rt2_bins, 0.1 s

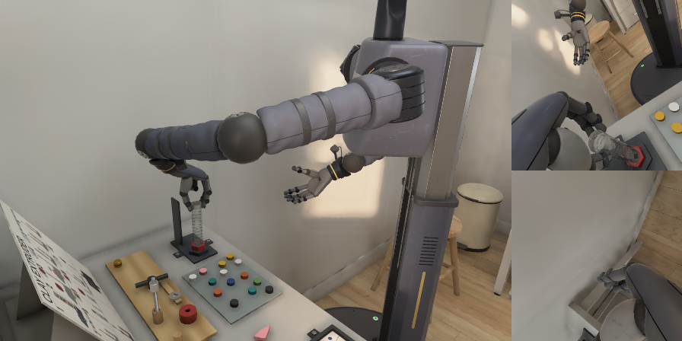R 272 -201 96, 94 32 11, 20 -25 -95, 96, tips 15 -12 123, 21 106 124, 4 106 125, -13 107 122, -28 104 102. L 530 114 156, 0 -1 -100, 68 74 0, 20, tips 16 -29 124, 24 -65 125, 6 -65 125, -10 -43 56, -22 -42 51. Base. Camera 279 1027 638, 9 -92 -38, -100 -10 0

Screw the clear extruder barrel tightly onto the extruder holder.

0 128 128 128 128 128 128 0 128 128 128 128 128 128 128 128 128 128 128 128 128 128 128 128 128 128 128 128 89 241 128 128 128 128 128 128 128 128 128 128 128 128 128 128 128 128 128 128
